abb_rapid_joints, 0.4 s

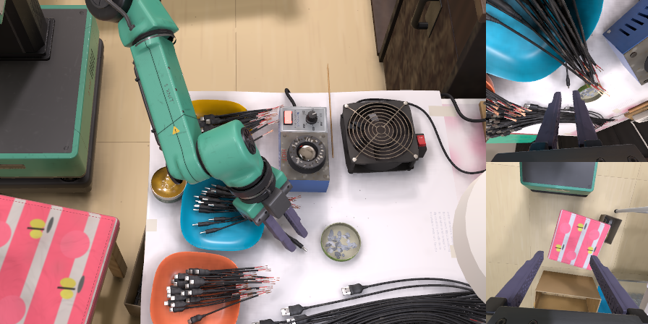R joints 115 6 -87 85 114 -97 82, 420 72 124, 0 0 -100, 0 100 0, 80. L joints -58 130 23 50 107 -53 40, 539 648 43, 27 46 -85, -74 66 12, 19. Torso joints 327. Camera 925 549 1100, -44 1 -90, 1 100 1
T_ROB_R: MoveAbsJ [115.0,5.8,-86.8,85.4,114.5,-97.2,81.9], vmax, fine, tool0;
T_ROB_R: g_MoveTo 80.0;
T_ROB_L: MoveAbsJ [-57.7,129.8,23.1,49.6,107.0,-53.3,39.8], vmax, fine, tool0;
T_ROB_L: g_MoveTo 18.8;
Set_torso [326.9];

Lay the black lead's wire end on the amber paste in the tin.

T_ROB_R: MoveAbsJ [114.9,5.8,-86.8,85.5,114.5,-97.2,82.0], vmax, fine, tool0;
T_ROB_L: MoveAbsJ [-65.7,131.0,25.9,41.8,112.2,-50.8,35.7], vmax, fine, tool0;
